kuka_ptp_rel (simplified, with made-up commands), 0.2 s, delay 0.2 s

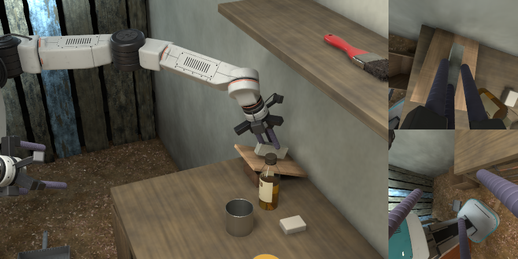R joints 133 80 50 137 118 50 -51, 421 -104 235, 9 80 -60, 97 -20 -11, 116. L joints 91 30 81 44 52 86 -115, 863 404 102, 29 26 -92, 92 -34 20, 28. Torso joints 766. Camera 1154 -917 964, -33 79 -51, 93 36 -3

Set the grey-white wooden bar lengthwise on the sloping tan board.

L: PTP_REL {A1 -0.46, A2 -0.12, A3 0.00, A4 -0.28, A5 -0.03, A6 -0.68, A7 0.35}
L: GRIP(18.1)
